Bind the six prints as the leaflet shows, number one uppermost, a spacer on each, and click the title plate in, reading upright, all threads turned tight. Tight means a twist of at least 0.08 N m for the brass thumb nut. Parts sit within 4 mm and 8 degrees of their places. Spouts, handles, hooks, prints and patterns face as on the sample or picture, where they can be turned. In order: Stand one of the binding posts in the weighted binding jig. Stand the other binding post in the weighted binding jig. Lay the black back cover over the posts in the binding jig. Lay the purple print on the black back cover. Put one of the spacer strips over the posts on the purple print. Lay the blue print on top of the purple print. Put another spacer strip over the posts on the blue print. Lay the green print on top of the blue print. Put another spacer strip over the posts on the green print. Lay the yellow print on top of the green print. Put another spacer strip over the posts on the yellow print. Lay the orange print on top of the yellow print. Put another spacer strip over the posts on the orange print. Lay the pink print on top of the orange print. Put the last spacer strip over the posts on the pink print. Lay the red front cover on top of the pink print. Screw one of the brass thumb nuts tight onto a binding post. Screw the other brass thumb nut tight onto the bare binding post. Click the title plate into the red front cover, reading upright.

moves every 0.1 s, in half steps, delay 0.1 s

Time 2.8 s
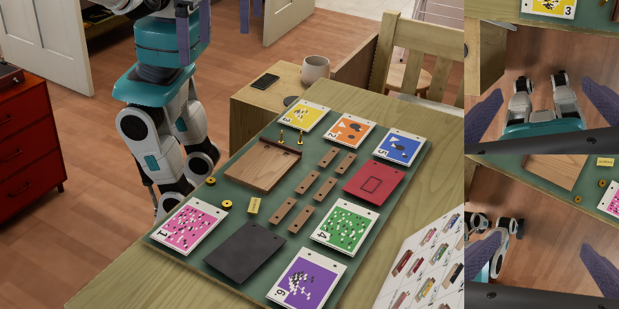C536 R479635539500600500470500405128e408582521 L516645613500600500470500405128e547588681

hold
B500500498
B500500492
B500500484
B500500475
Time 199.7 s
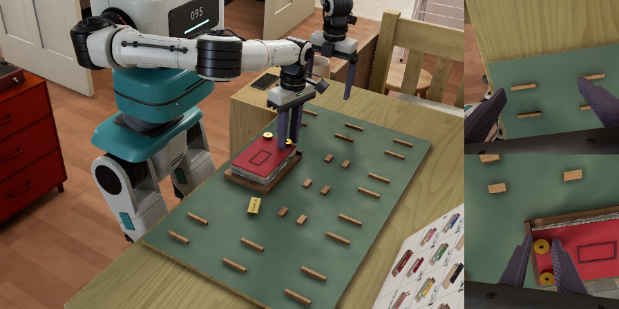C536 R540697531500600500438500421032e495608474 L574689589500600500583500445117e553616661

R500500500500384500500
R500500500500384500500e501502501
R500500500500384500500
R500500500499392499481
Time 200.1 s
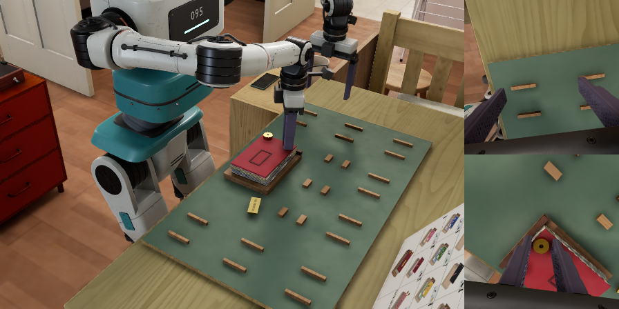C536 R540696531500600500522500402032e495610474 L574688589500600500583500445117e553616661

R500500500499428499500
R500500500500474500500
R500500500500538500500
R500502500500592500500
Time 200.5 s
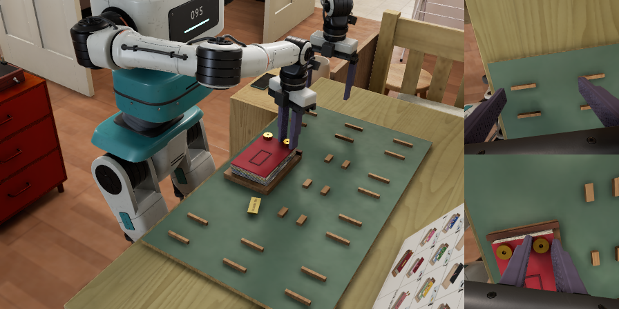C536 R540696531500600500557500418024e495610474 L574689589500600500583500445117e553616661

R500500500500614500500
R500500500500616500500
R500500500501616501500e500490503
R500500500501618501500
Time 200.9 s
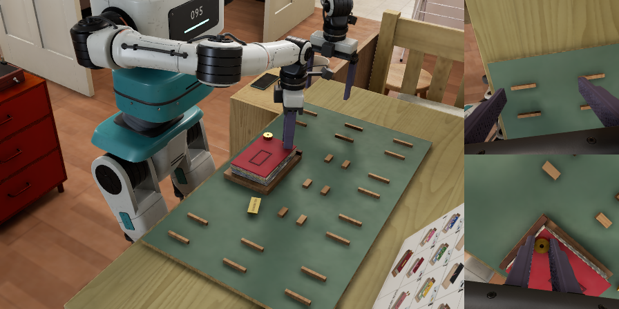C536 R540696531500600500476500403023e495609474 L574689589500600500583500445117e553616661

R500500500500618500500
R501500501499616499500
R501500501499616499500e500484506
R501500501501616499500
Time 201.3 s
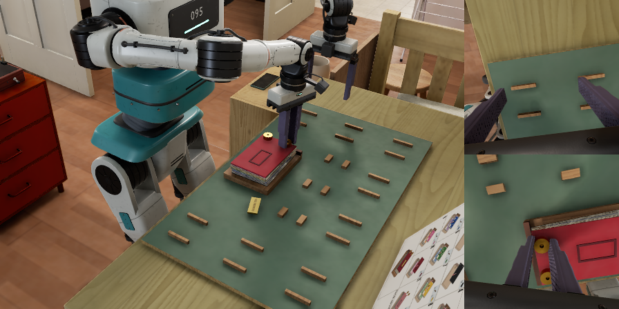C536 R540696531499600499409499457023e496606476 L574688589500600500583500445117e553616661

R501500501501616499500
R503500500501618499500
R503500500500618497500e499482504
R503500500499616499500
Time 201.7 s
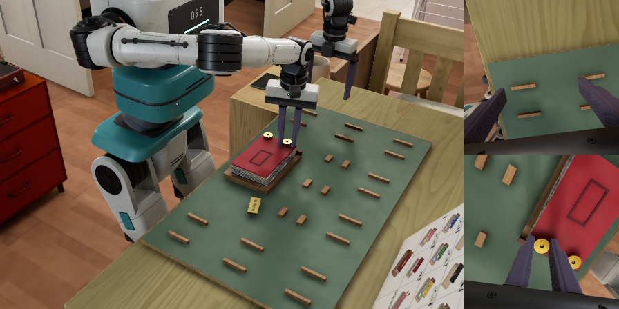C536 R540696531499600500410499544023e495604476 L574689589500600500583500445117e553616661

R503502500499616499500
R501504499499618499500
R501506499499618499500e501480511
R501506499499616499500
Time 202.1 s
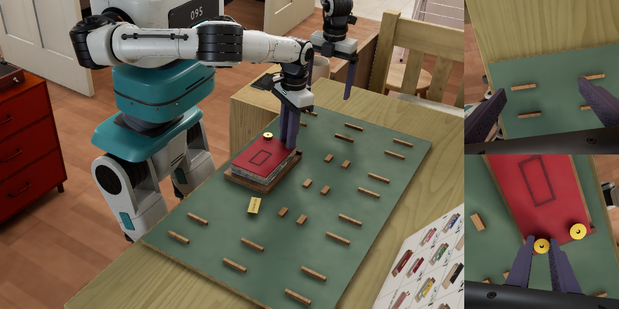C536 R540697531500600500477500597023e496600478 L574689589500600500583500445117e553616661

R501506499499616499500
R500506497500616500500
R500506497500616500500
R500506500499616501500
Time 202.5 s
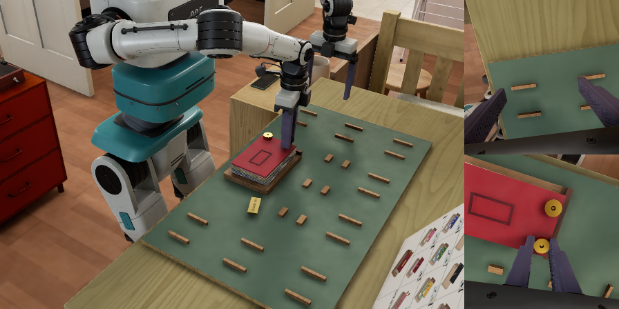C536 R540697531500600501561499579023e495596480 L574689589500600500583500445117e553616661

R500506500497618500500e501474525
R499506499499618499500
R499506499500616500500
R500506500500608500500
